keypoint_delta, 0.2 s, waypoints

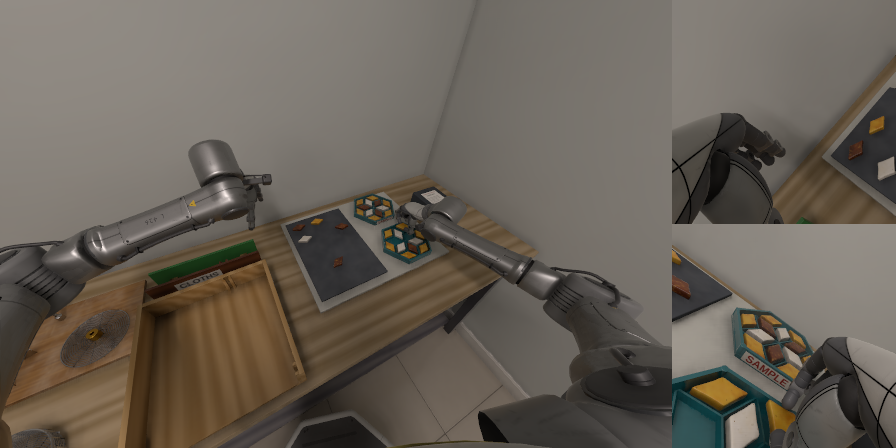R 262 618 631, -8 98 17, -41 -18 89, 12, tips 16 31 122, 18 70 123, 7 47 73, -11 45 65. L -230 418 491, 0 100 0, 18 0 -98, 104, tips 9 10 133, 25 -112 135, 6 -113 135, -11 -113 131. Camera 657, 0 69 72, 100 0 0

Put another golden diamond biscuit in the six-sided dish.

R500505500501500497497498505t500499500i500501500m500500501r500499500 L500500500500500500500500500
